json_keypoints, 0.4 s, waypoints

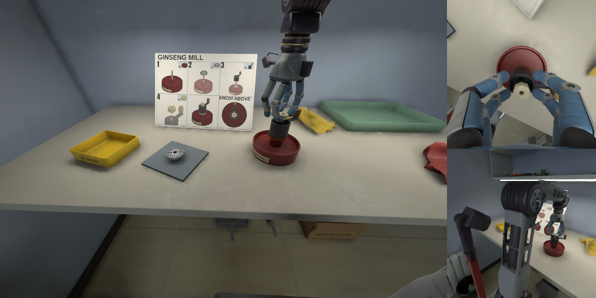R 760 44 140, -1 0 -100, 60 -80 0, 39, tips 18 -28 147, 18 28 147, -18 27 147, -18 -28 147. Camera 336 193 317, 80 3 -60, 4 -100 0
{"arm": {"points": [761.1, 44.5, 260.2, 742.2, 67.9, 140.3, 778.1, 20.5, 140.2], "thumb": [18.4, -27.7, 146.9], "index": [18.4, 27.7, 146.7], "middle": [-18.4, 27.3, 146.5], "ring": [-18.4, -27.8, 146.8]}}

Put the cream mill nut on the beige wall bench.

{"arm": {"points": [768.0, 32.8, 260.2, 774.0, 57.0, 140.1, 759.3, 8.0, 140.4], "thumb": [18.4, -21.7, 146.9], "index": [18.4, 22.7, 146.7], "middle": [-18.4, 22.3, 146.5], "ring": [-18.4, -21.8, 146.8]}}
